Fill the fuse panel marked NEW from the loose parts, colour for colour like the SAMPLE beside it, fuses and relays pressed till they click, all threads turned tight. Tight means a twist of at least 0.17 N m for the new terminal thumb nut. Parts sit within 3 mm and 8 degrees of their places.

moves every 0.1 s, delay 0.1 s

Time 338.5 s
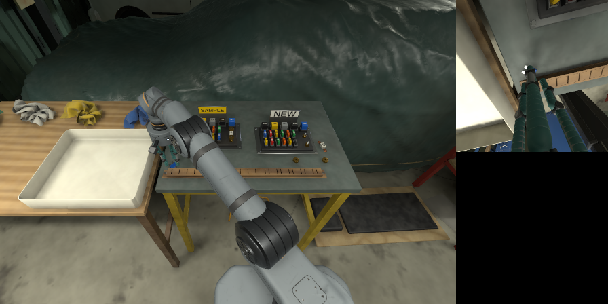C549 R442676395500600499587500549034e477596348 E500549

R499505501
R499506501501499500500
R500506501
R500505501
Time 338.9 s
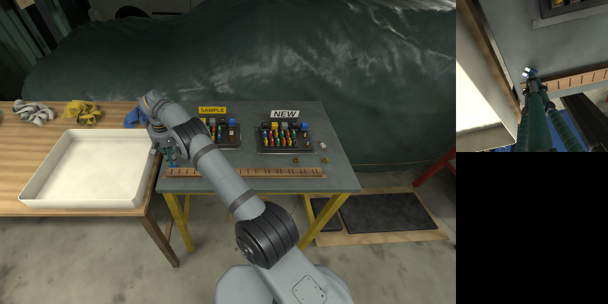C549 R442678395500600500587500550006e477598349 E500549

R500505501
R499505501
R499505500
R500504500
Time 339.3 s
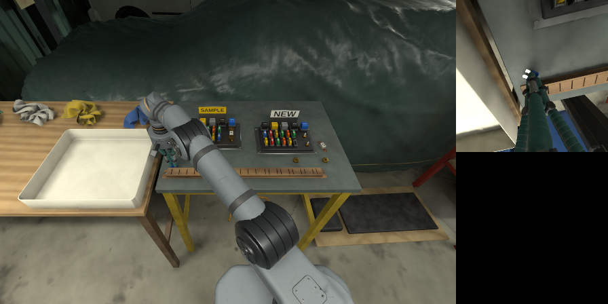C549 R442680396500600500587500550006e477599349 E500549

R500503500
R500502500
R500502500
R500502500
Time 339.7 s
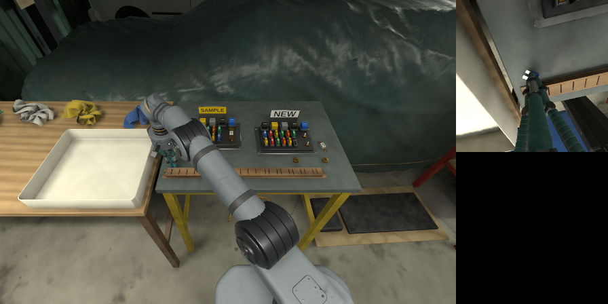C549 R442681396500600500587500550006e476599349 E500549

R500503500
R500504500
R500500500
hold
hold
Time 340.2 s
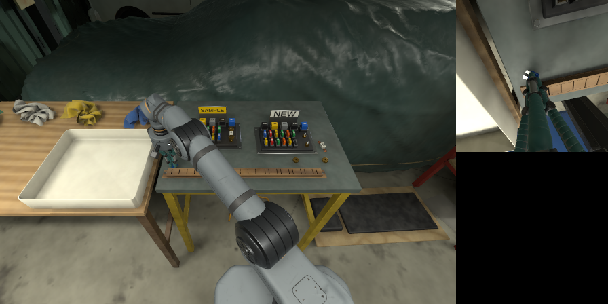C549 R442681396500600500587500550006e477599349 E500549

hold
hold
hold
R500502500
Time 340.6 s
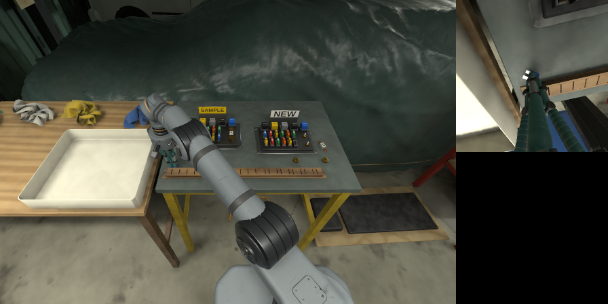C549 R442681396500600500587500550006e477599349 E500549

R501503500
R502503502500498500500
R505503503500494500500
R509503506500490500500
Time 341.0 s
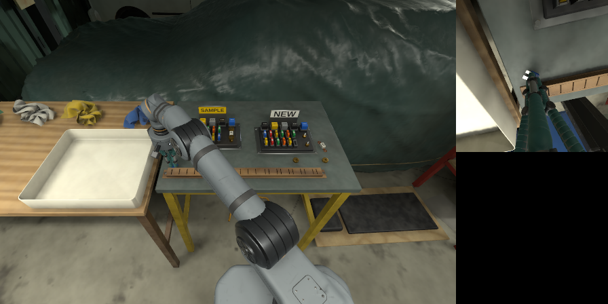C549 R442681396500600501585500552006e477599349 E500549

R513503508499487500500
R514503509499485500500
R515503509500485499500
R514503508500485499500
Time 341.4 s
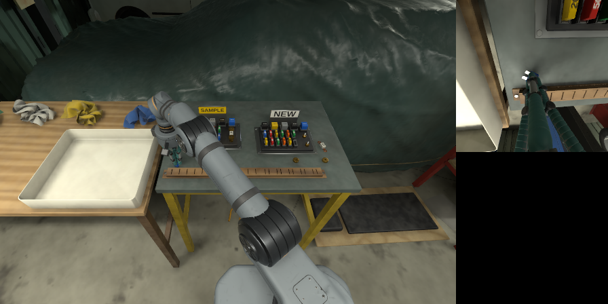C549 R447681399499600500573501568006e480598351 E500549

R514503508500485499500
R512503507500488500500
R508503505500492500500
hold
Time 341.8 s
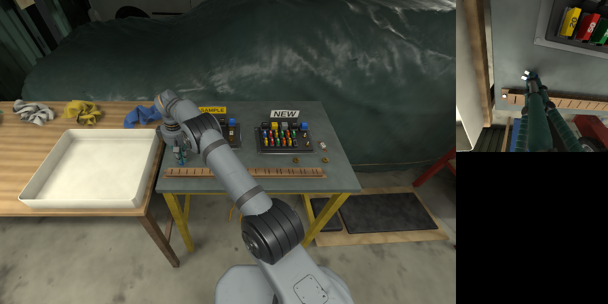C549 R451681402499600501559500581006e483597353 E500549

R502503501
hold
hold
R501498501500499499500
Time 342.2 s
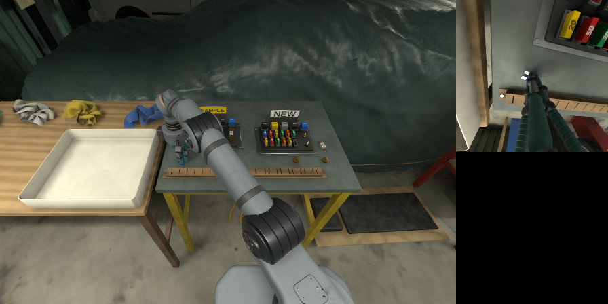C549 R452681402499600501558500582006e484597353 E500549

R501494501500498499500
R500491500500491500500
R500492499500481501500
R501493499502472504500
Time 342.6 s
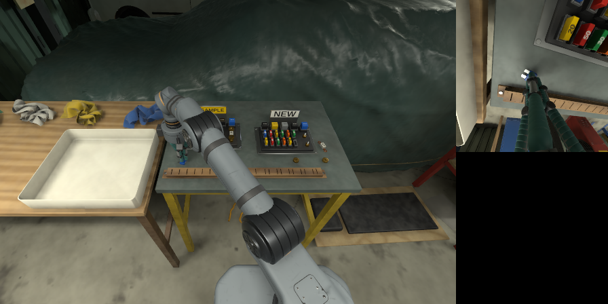C549 R452679402500600501549500587006e484596353 E500549

R502493499504466509538
R503494499507468514500
R503495498509472519500
R503495498511477521500e548472498
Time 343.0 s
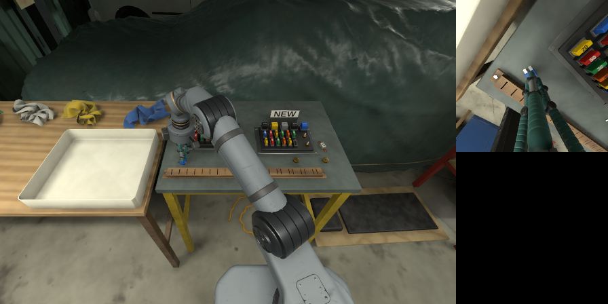C549 R453677402484598506505495600014e492583352 E500549

R504496499511482520500
R504497500508487515500
R502498501505492510500
R499500500503497505500
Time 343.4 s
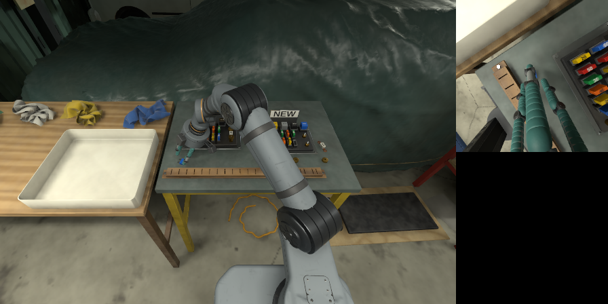C549 R454675401458590513484479596044e509575351 E500549

hold
hold
hold
hold
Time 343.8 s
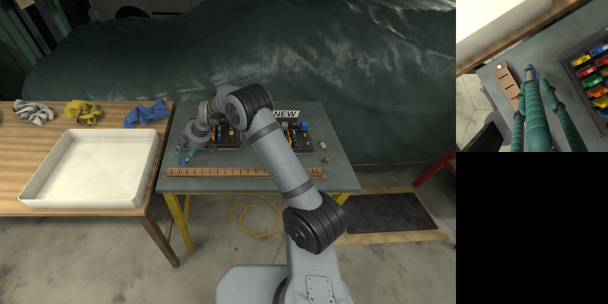C549 R454675401456589514483476596044e512575351 E500549

R498502500
R496505500
R494509500499501501500
R493511501
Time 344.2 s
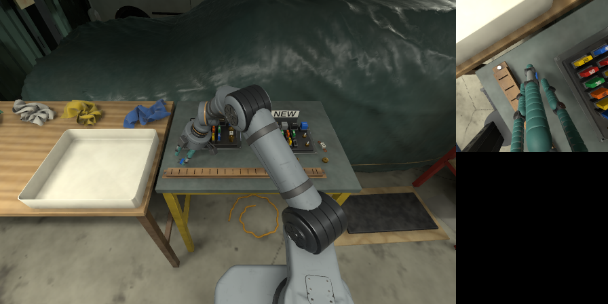C549 R453676401456589514484477596044e512576351 E500549

R494510501
R495507501
R497504500
R500503500
